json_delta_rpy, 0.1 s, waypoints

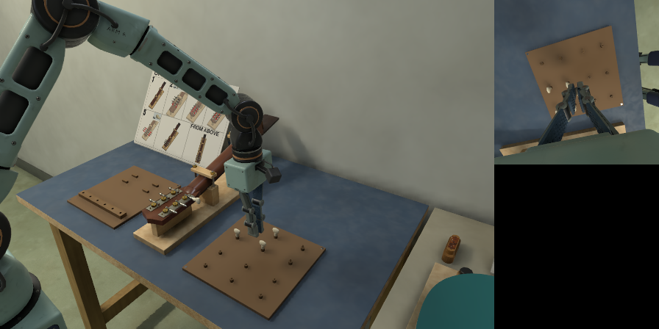R 530 -127 97, 2 -9 -100, -100 -10 -1, 7. Base. Camera -5 -602 672, 64 59 -50, 67 -74 -2

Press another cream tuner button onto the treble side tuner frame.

{"arm": {"position": {"x": -7.6, "y": 23.4, "z": -0.6}, "rotation": {"roll": 9.3, "pitch": 0.8, "yaw": 0.5}, "grip": 0.00}, "base": {"forward": 0.0, "left": 0.1, "turn_left": 0.0}}
